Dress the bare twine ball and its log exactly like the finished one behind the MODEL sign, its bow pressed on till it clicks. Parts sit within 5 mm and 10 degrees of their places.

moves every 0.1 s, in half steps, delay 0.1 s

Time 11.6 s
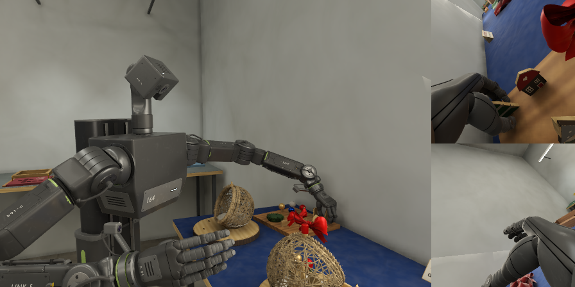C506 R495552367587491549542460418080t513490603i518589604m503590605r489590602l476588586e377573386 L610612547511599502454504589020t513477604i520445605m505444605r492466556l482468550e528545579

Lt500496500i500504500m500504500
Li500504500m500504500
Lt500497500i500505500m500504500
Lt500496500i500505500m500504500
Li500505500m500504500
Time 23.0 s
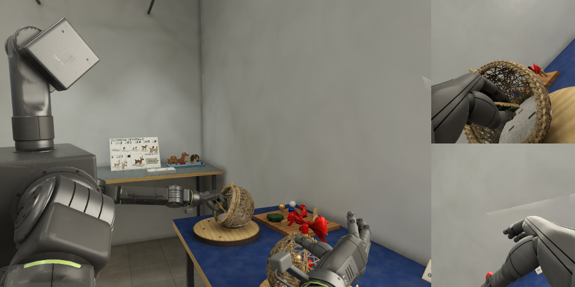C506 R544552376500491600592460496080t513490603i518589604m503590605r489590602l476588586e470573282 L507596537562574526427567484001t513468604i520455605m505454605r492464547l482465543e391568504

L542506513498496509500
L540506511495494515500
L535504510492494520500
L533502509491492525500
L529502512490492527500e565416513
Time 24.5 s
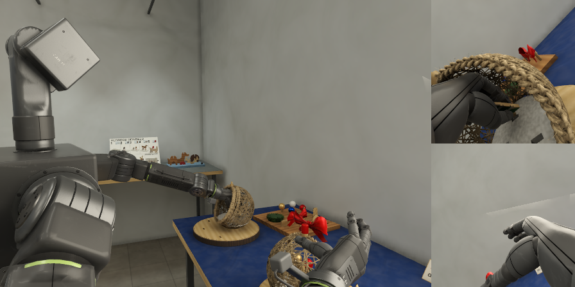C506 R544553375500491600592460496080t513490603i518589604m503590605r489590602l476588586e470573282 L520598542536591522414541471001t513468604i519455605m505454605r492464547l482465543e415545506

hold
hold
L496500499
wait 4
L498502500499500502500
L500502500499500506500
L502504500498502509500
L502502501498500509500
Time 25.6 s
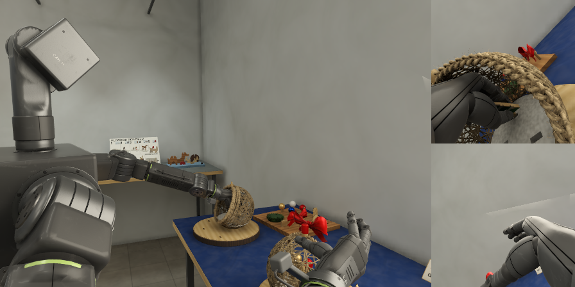C506 R544552375500491600592460496080t513490603i518589604m503590605r489590602l476588586e470573282 L519599542535591521413540471001t513468604i519455605m505454605r492464547l482465543e417543506

L500502500498500509500
hold
L496500499499500504500
L496500499499500504500
L498502500498500509500
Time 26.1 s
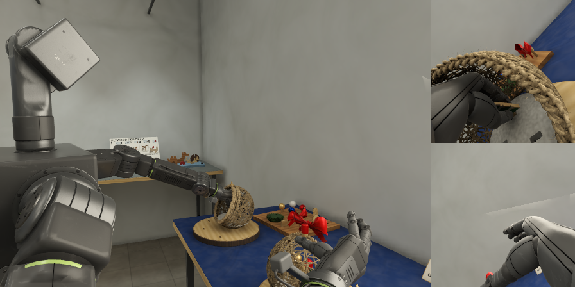C506 R544552375500491600592460496080t513490603i518589604m503590605r489590602l476588586e470573282 L520600542531593520411536471001t513468604i519455605m505454605r492464547l482465543e419541505

L502504501495500514500
L505502503496500517500
L506504501494500518500
L506504501495500515500
L504504499496500511500
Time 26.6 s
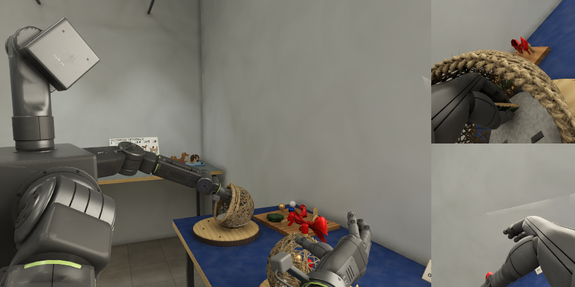C506 R544553375500491600592460496080t513490603i518589604m503590605r489590602l476588586e470573282 L520601543521596518408526470001t513468604i519455605m505454605r492464547l482465543e425539503

L501502498497500507500
hold
hold
L498500499
hold
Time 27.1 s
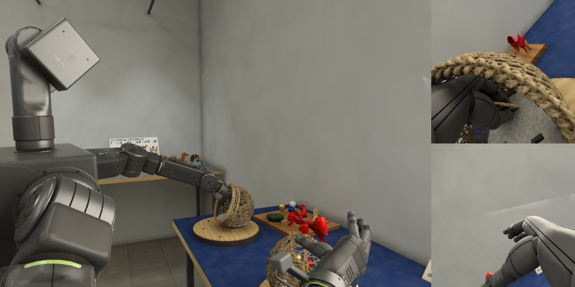C506 R544552375500491600592460496080t513490603i518589604m503590605r489590602l476588586e470573282 L521601542517597516407522470001t513468604i519455605m505454605r492464547l482465543e426540502

hold
Lt501491497i499505498m500504498
Lt501500500i500501500m500501500
Lt500501500i500499500m500499500
Lt500502500i500499500m500498500
Lt500502500i500498500m500498500
Lt500502500i500497500m500497500
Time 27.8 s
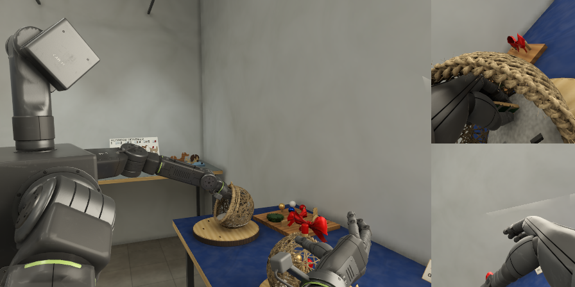C506 R544553375500491600592460496080t513490603i518589604m503590605r489590602l476588586e470573282 L521601542517597516407522469005t512471604i520453606m505452605r492464547l482465543e426540502

Lt500508500i500490500m500492500r500500501l500501502
Lt500506500r500503503l501502503
Li500494500m500494500r500502505l500502504
Lr500501503
Lr500500502
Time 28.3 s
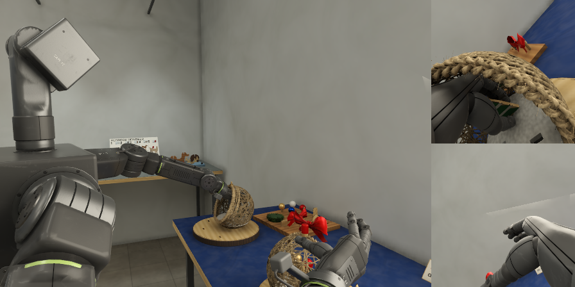C506 R544552375500491600592460496080t513490603i518589604m503590605r489590602l476588586e470573282 L521601542517597516407522469020t512477604i520444606m505444605r492466551l482467546e426540502

Lr500500502l501500501
L496498501502498500500t500501500l501500501
L497496503508496498500r500500502l501500501
Re502500501 L495496505515490494500r500500502l500500501e497488503
L493496506522486491500l500500502
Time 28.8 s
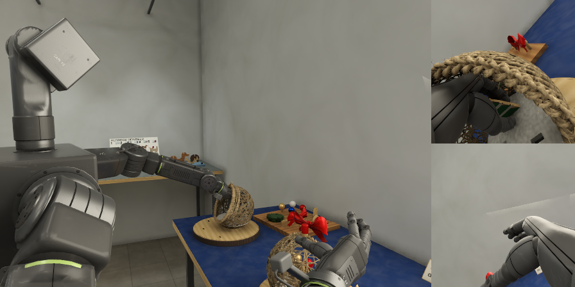C506 R544552375500491600592460496080t513490603i518589604m503590605r489590602l476588586e470573282 L521601543518597518408523469021t512478604i520444606m505443605r492466554l482467548e426538502

L493496506528482487500
L494492508535480482500r500500501
L495490512538476479500
L495488515542474478500
L496486517544472477500
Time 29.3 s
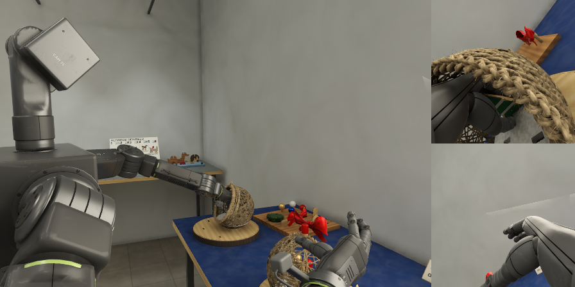C506 R544552375500491600592460496080t513490603i518589604m503590605r489590602l476588586e470573282 L520601545522589540415537463021t512478604i520444606m505443605r492466555l482467550e421544504

L493488516542474478500e504546493
L491488512538474477500
L483488508529476477500
L476488504519478475500
L466486502508478473500
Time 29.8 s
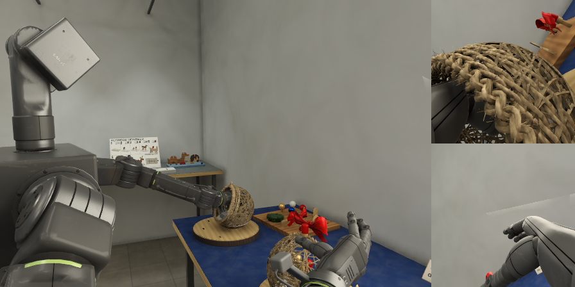C506 R544553375500491600592460496080t513490603i518589604m503590605r489590602l476588586e470573282 L518598549524573564429558461022t512478604i520444606m505443605r492466556l482467550e420551503

L456488496498482474500
L447486492493484477500
L435488487486490483500
L424488483480500486500e418484528
L417490479475510489500e398476528
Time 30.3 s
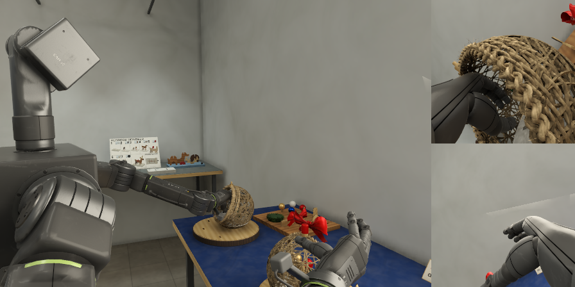C506 R544553375500491600592460496080t513490603i518589604m503590605r489590602l476588586e470573282 L509596547528571565443567452022t512478604i520444606m505443605r492466556l482467550e410552506

L412492478473520492500e385472525
L419492478476524493500e391476518
L434494483480524494500e410480511
L454496486487518497500
L473498492491512498500
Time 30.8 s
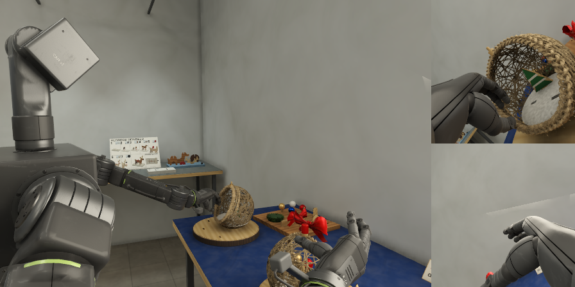C506 R544552375500491600592460496080t513490603i518589604m503590605r489590602l476588586e470573282 L496594544538577551441563449022t512478604i520444606m505443605r492466556l482467550e394549510

hold
hold
hold
hold
hold
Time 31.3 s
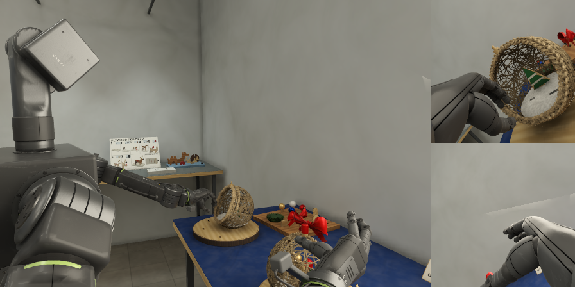C506 R544552376500491600592460496080t513490603i518589604m503590605r489590602l476588586e470573282 L493594542542579546439561450022t512478604i520444606m505443605r492466556l482467550e389548510

hold
hold
hold
hold
hold
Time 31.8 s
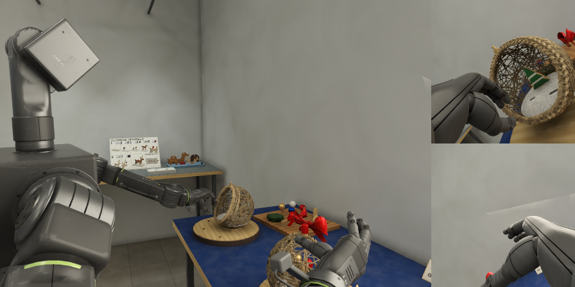C506 R544552376500491600592460496080t513490603i518589604m503590605r489590602l476588586e470573282 L493594542542579546439561450022t512478604i520444606m505443605r492466556l482467550e389548510

hold
hold
hold
hold
hold
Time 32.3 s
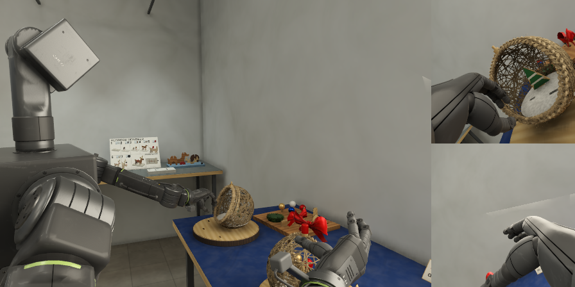C506 R544552375500491600592460496080t513490603i518589604m503590605r489590602l476588586e470573282 L493594542542579546439561450022t512478604i520444606m505443605r492466556l482467550e389548510

hold
hold
hold
hold
hold
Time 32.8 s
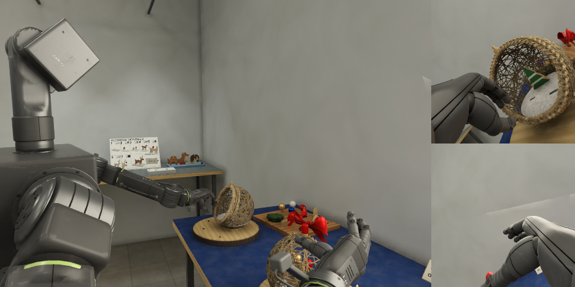C506 R544552376500491600592460496080t513490603i518589604m503590605r489590602l476588586e470573282 L493594542542579546439561450022t512478604i520444606m505443605r492466556l482467550e389548510

hold
hold
hold
hold
hold
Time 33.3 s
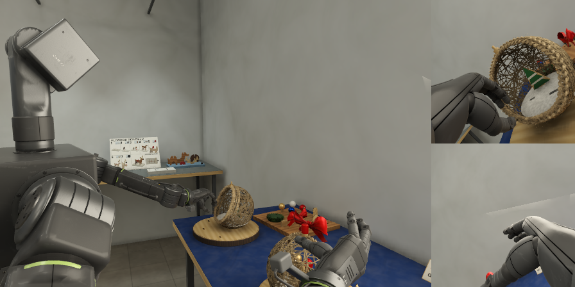C506 R544552375500491600592460496080t513490603i518589604m503590605r489590602l476588586e470573282 L493594542542579546439561450022t512478604i520444606m505443605r492466556l482467550e389548510

hold
hold
hold
hold
R500488502498500500500 L486498491500504500500
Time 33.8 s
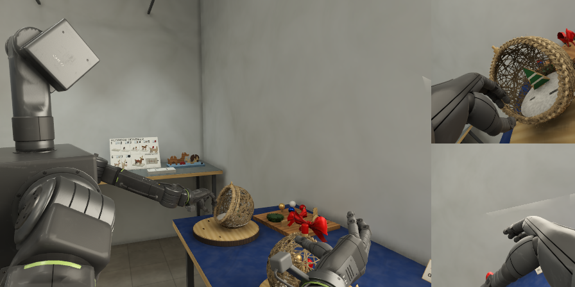C506 R544552375500491600592460496080t513490603i518589604m503590605r489590602l476588586e470573282 L493594542542579546439561450022t512478604i520444606m505443605r492466556l482467550e389548510

R502474508494502501500 L471496480500508502500
R508450515491504504500 L446494463499516502500
R511430522487506505500 L424494448499522504500
R518416531481508508500 L402492435497530505500
R521412538478510509500 L389490423497534507500
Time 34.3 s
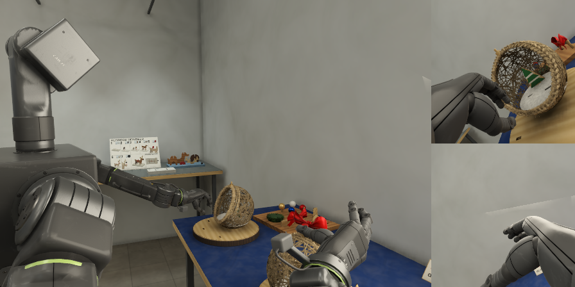C506 R546547378502495600592462496080t513490603i518589604m503590605r489590602l476588586e473572282 L486594538543579543435560454022t512478604i520444606m505443605r492466556l482467550e381546510

R525420545474512512500 L382490417497538507500
R528434551470514513500 L379490414497538507500
R532448556468516514500 L380490417497540507500
R535458560466516514500 L385492420496542507500
R536466557466516514500e585390527 L397494430496542507500
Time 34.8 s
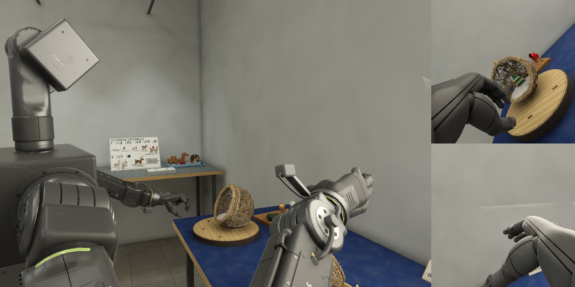C506 R552533388509515598595469496080t513490603i518589604m503590605r489590602l476588586e492560287 L462592521549582530422557472022t512478604i520444606m505443605r492466556l482467550e351539500

R538470549468518514500e577412539 L409498437496542507500
R541472544468520514500 L417500444496542509500
R540472548466518514500 L417502446496544509500
R536472557464516515500 L417504444496546511500e424540423
R529472561464512515500e581502615 L419506443494548510500
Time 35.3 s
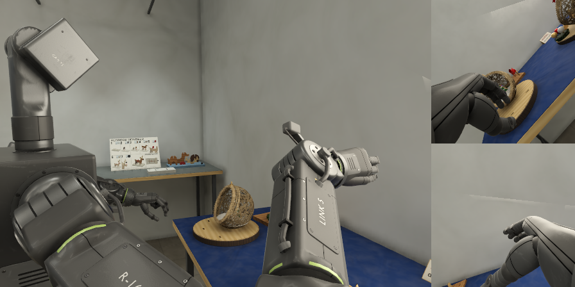C506 R560528398518537591597478490080t513490603i518589604m503590605r489590602l476588586e508553300 L445591509551585514415552494022t512478604i520444606m505443605r492466556l482467550e335538487

R521474555470510511500e565488600 L419506443494550510500
R516480541477508507500e547480577 L419504443494550508500
R510486526485506506500 L418502441496550507500
L418500441496550507500
L421500443496552509500
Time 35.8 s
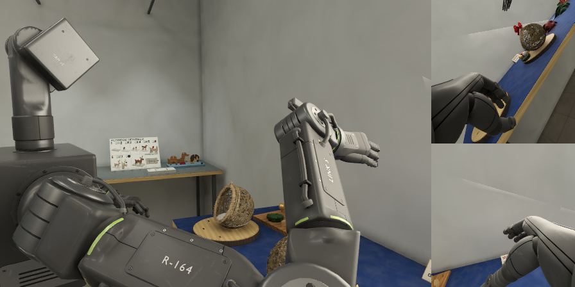C506 R565525407520554582598483488080t513490603i518589604m503590605r489590602l476588586e517551315 L430593497547588496414547521022t512478604i520444606m505443605r492466556l482467550e325544475

L419502443496552509500
R500498498 L422502447496548509500e486496475
L426502450496546509500e489496480
L438502457496538507500
L451502466497530507500
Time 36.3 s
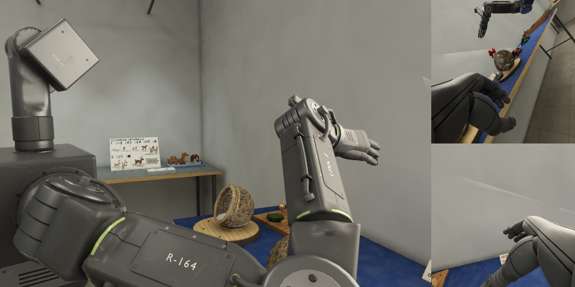C506 R565524407520554582598483488080t513490603i518589604m503590605r489590602l476588586e517550315 L415593486538590480422543546022t512478604i520444606m505443605r492466556l482467550e322543469

L468500479497520505500
L483500488
hold
hold
hold
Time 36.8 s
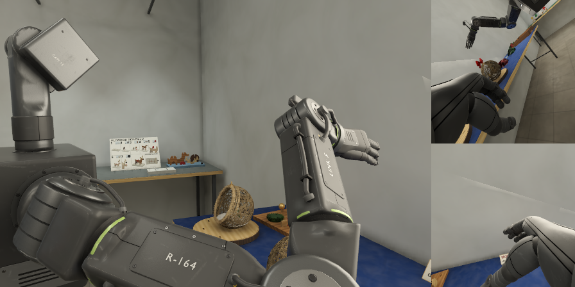C506 R565524407520554582598483487080t513490603i518589604m503590605r489590602l476588586e517550315 L410594483534591475427542554022t512478604i520444606m505443605r492466556l482467550e322542469

hold
hold
hold
R497498497
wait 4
B500501499
B501504498
B501509497
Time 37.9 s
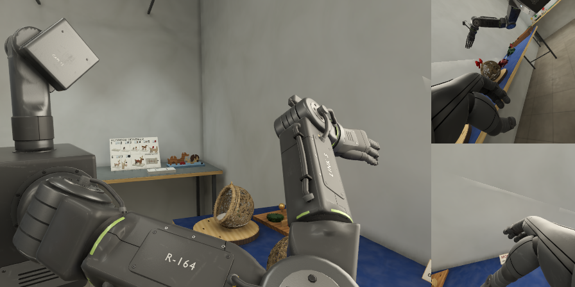C506 R565524407520554582598483487080t513490603i518589604m503590605r489590602l476588586e517550315 L410594483533591475427542554022t512478604i520444606m505443605r492466556l482467550e322542470

B501514495
B502518493
R494496501 B503522491
B503527490
B504531488
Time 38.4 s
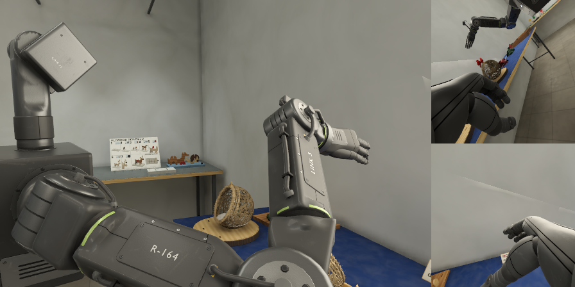C506 R561524412522554581597483485080t513490603i518589604m503590605r489590602l476588586e510550322 L408594492533591474428542556022t512478604i520444606m505443605r492466556l482467550e320542481

B504534486
B505538485
B505542484
B506546482
B506550480
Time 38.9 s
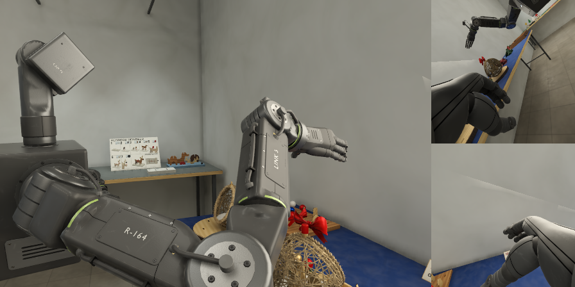C506 R554524421526554580596483480080t513490603i518589604m503590605r489590602l476588586e501550332 L405594509531591472431542560022t512478604i520444606m505443605r492466556l482467550e317542499

B507553479
B507556478
B508559477
B508562476
B508564475
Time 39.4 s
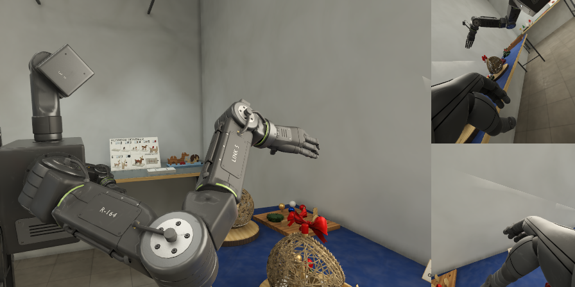C506 R543524437533554577594483471080t513490603i518589604m503590605r489590602l476588586e481550355 L403594539529591469437542566022t512478604i520444606m505443605r492466556l482467550e314542540

R498498500 B509566474
B509568473
B509570472
B510572471
B510573471
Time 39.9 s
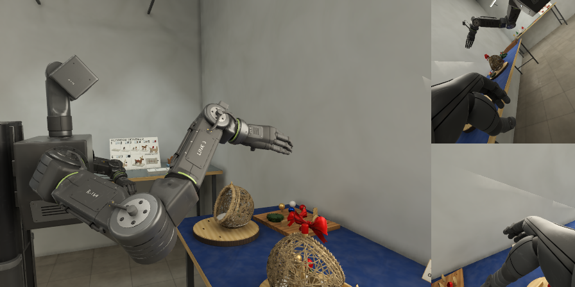C506 R533524457541554573591483461080t513490603i518589604m503590605r489590602l476588586e462550381 L404594572525591467444542572022t512478604i520444606m505443605r492466556l482467550e316542582

B510574471
B510575471
B511575470
B510575470
B510575470
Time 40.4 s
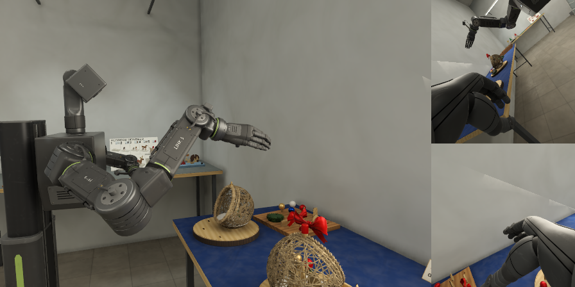C506 R524524479549554568586483452080t513490603i518589604m503590605r489590602l476588586e446550412 L409594608522591464452542577022t512478604i520444606m505443605r492466556l482467550e322542628

B510575471
B510575471
B510574471
B510573471
B510571472
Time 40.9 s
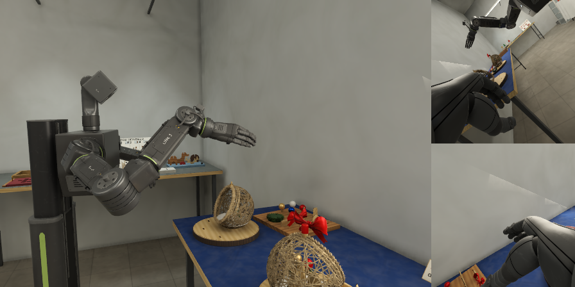C506 R518524500555554563581483444080t513490603i518589604m503590605r489590602l476588586e435550438 L416594639518591462460542582022t512478604i520444606m505443605r492466556l482467550e331542663

B510570472
B509568473
B509566474
B508564475
L498498499 B508561476
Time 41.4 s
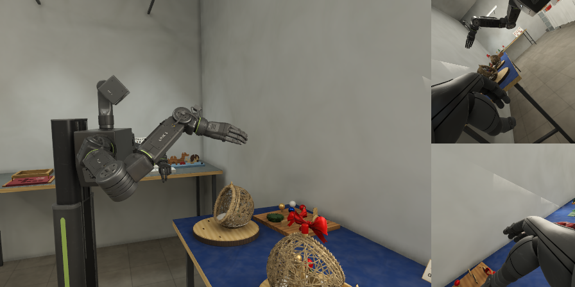C506 R515524522562554557575483436080t513490603i518589604m503590605r489590602l476588586e425550468 L427594671514591460469542585022t512478604i520444606m505443605r492466556l482467550e345542703

B507558477
B507555478
B507552479
B507549481
B506546482
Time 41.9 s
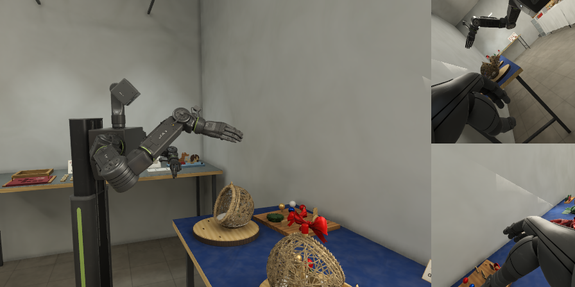C506 R513524541566554551569483429080t513490603i518589604m503590605r489590602l476588586e419550499 L439594697510591459476542588022t512478604i520444606m505443605r492466556l482467550e362542741

B505542484
B504538485
B504534487
B504530488
B503525490
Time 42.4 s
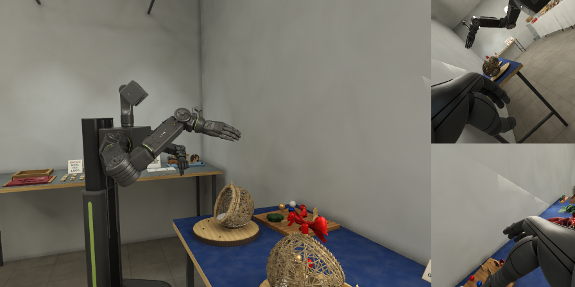C506 R513524553569554548565483426080t513490603i518589604m503590605r489590602l476588586e417550516 L447594713508591459481542589022t512478604i520444606m505443605r492466556l482467550e373542760

B502521491
B502517493
B502513495
B501508497
hold
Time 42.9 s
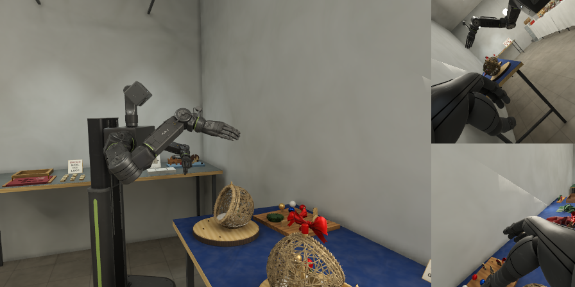C506 R514524558570554546563483424080t513490603i518589604m503590605r489590602l476588586e416550523 L452594719507591459483542589022t512478604i520444606m505443605r492466556l482467550e378542768

B504502500
B513505500
B524509500
B535512500
B544515500
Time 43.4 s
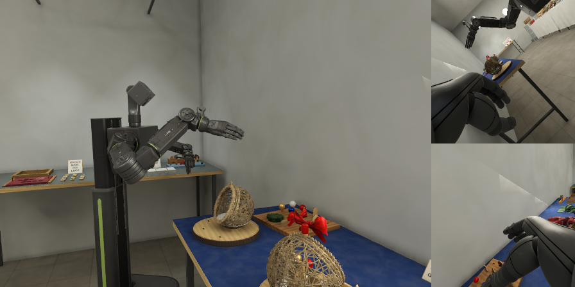C506 R522524559570554546563483424080t513490603i518589604m503590605r489590602l476588586e426550525 L460593721508591459483542589022t512478604i520444606m505443605r492466556l482467550e387542770

R506502501500500500500 B552518500
B557520501
B561521501
B562521500
B561521500
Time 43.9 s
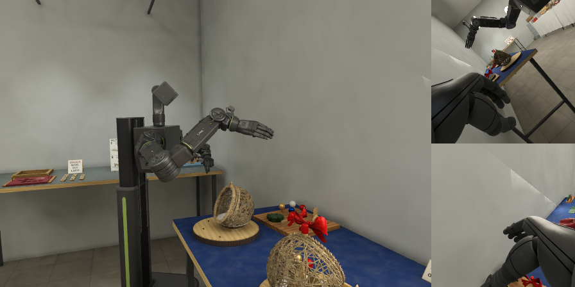C506 R555524565570554546563483424080t513490603i518589604m503590605r489590602l476588586e458550530 L493594726507591459483542589022t512478604i520444606m505443605r492466556l482467550e419542776

B559521500
B555519501
B548516500
B539513500
B530511500
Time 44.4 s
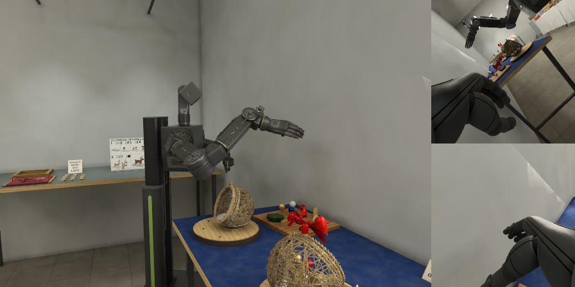C506 R584524570570554546563483424080t513490603i518589604m503590605r489590602l476588586e486550535 L522594731507591459483542589022t512478604i520444606m505443605r492466556l482467550e447542780

B519507501
B508503500
hold
hold
hold
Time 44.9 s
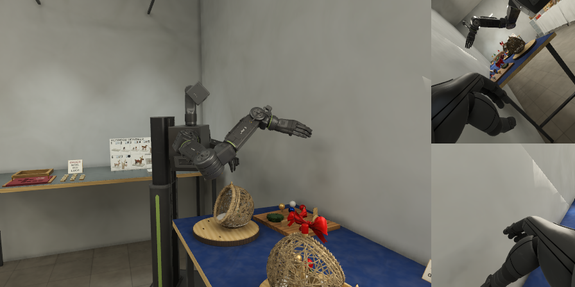C506 R588524571570554546563483424080t513490603i518589604m503590605r489590602l476588586e491550536 L526594732507591459483542589022t512478604i520444606m505443605r492466556l482467550e452542781

hold
hold
hold
hold
hold
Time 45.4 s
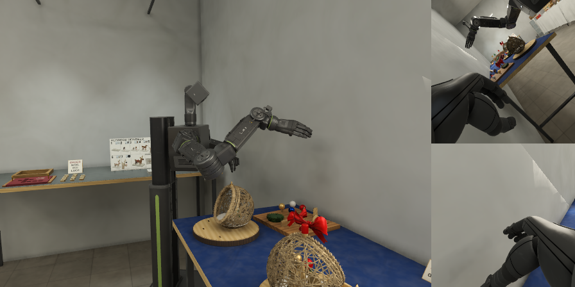C506 R589524571570554546563483424080t513490603i518589604m503590605r489590602l476588586e491550536 L527594732507591459483542589022t512478604i520444606m505443605r492466556l482467550e453542781

Rr500499500
Ri501500500r500485501l500495502
Ri502500500m501500500r500459492l502472506
Rm502500500r502448467l506450491
Rr502463457l506453467
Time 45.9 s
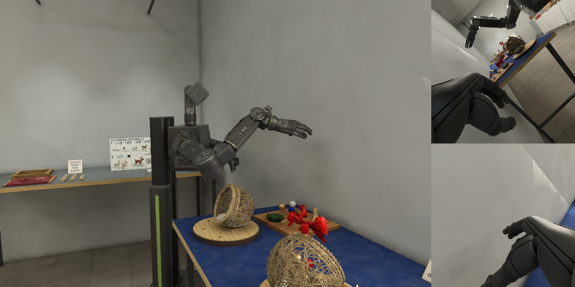C506 R589524571570554546563483424080t513490603i519589604m504590605r490548592l480558590e491550536 L527594732507591459483542589022t512478604i520444606m505443605r492466556l482467550e453542781

Rr502485467l502475462
Rl501495475
Rr500499494l501501490
Rr500500496
R500502502r500501497
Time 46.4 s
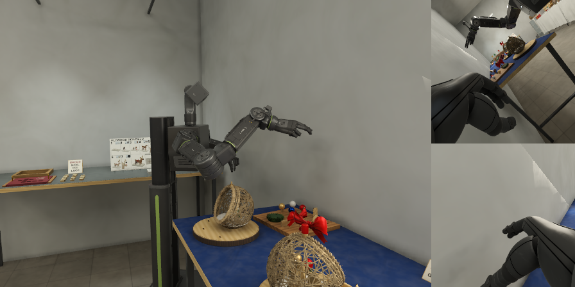C506 R589524571570554546563483424080t513489603i520589604m505590605r492533557l482533551e491550536 L527594732507591459483542589022t512478604i520444606m505443605r492466556l482467550e453542781

R506512507499498504500r500500499l500500499e507496503
R516528517500496510500r500500499e514494505
R527546527498494517500e520484506
R535566535498492525500e527478508
R540582540495490530500e531472511
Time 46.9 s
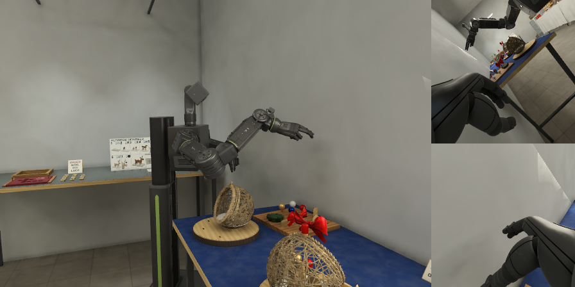C506 R592529574566558548566486426080t513489603i520589604m505590605r492533556l482533550e493549536 L527594732507591459483542589022t512478604i520444606m505443605r492466556l482467550e453542781

R540600540492490537500e536466514
R541614534489494542500e539458516
R536624520486498544500e539448516
R529628501482502545500e537442516
R521626477478506544500e533436517 Le498500500
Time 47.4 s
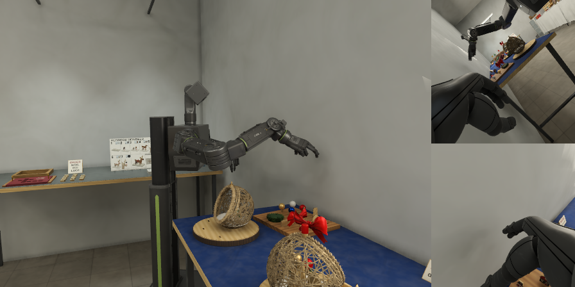C506 R600551581546576546571500429080t513489603i520589604m505590605r492533556l482533550e500543539 L527594732507591459483542589022t512478604i520444606m505443605r492466556l482467550e453542781

R513618450473512543500e527430518
R502606421471518542500e525430519
R494588397468524538500e519432518
R486566380469526532500e510430516
R479546369469528526500e508436515
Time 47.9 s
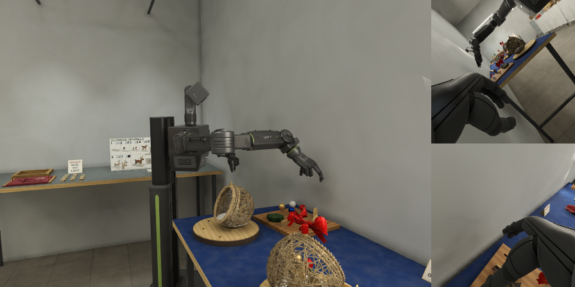C506 R601574566524594526561506421080t513489603i520589604m505590605r492533556l482533550e506527543 L527594732507591459483542589022t512478604i520444606m505443605r492466556l482467550e453542781

R475526368472528521500e501442512
R473512379475526516500e503452512
R476502397478522513500e496460509
R480496423483516508500e500470508
R486496450489510505500e504480507
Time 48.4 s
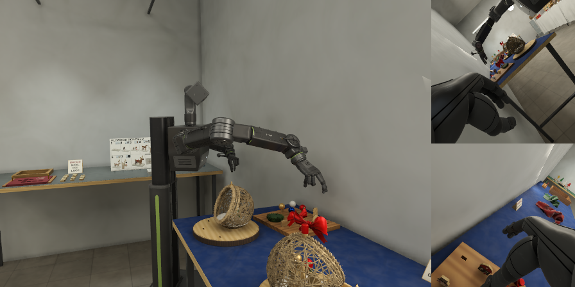C506 R597578543516598507548499412080t513489603i520589604m505590605r492533556l482533550e505518544 L527594732507591459483542589022t512478604i520444606m505443605r492466556l482467550e453542781

Re501490504
R495498489
hold
hold
hold
R498512500t500504501i500493501m500496500e503514497
